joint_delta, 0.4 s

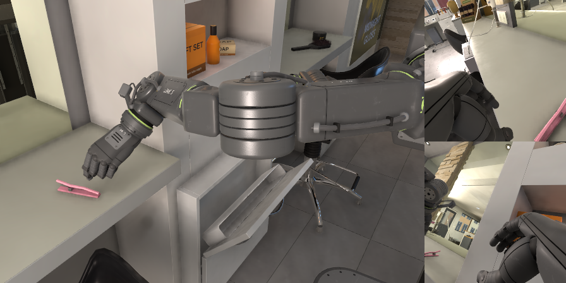R joints 11 29 -35 128 -162 22 -148, 462 12 941, 47 72 -51, 56 20 80, 36, tips 13 15 104, 18 64 105, 3 64 105, -10 64 102, -23 66 91. L joints 100 56 -114 91 48 -81 137, 607 421 907, 41 3 -91, -9 -99 -7, 19, tips 13 -17 105, 12 -61 105, 5 -36 62, -8 -33 55, -18 -32 50. Torso joints 652. Camera 112 830 1337, 42 -75 -51, -87 -50 0

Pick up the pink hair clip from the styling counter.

R515507396355526186434501t500500500i500501500r500500500 L454317467222601520608499t500500500i500500500m500500500r500500499l500500499 T499
